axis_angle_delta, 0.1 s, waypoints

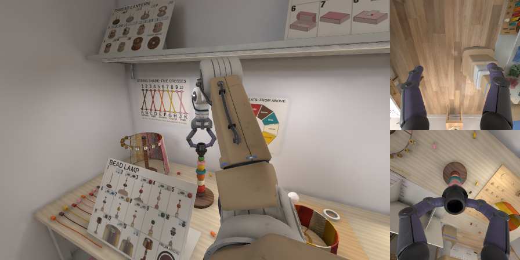R 260 -696 286, 0 0 -100, -90 -43 0, 32, tips 0 -25 130, 0 24 130. L 435 362 296, 0 0 -100, 0 -100 0, 126, tips 0 75 146, 0 -74 147. Base. Head -69 19. Camera 56 -89 594, 34 -88 -33, -93 -36 0

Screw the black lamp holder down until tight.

right position: 0.0 0.1 0.0; rotation: 0.00 0.01 -1.00 38.5; gripper: 1.7; thumb: 0.0 1.3 -0.6; index: 0.0 -2.1 -1.1
left position: 0.0 0.0 0.0; rotation: -0.73 -0.68 -0.04 0.1
base: 0.0 0.0 0.0
head: 0.0 0.2
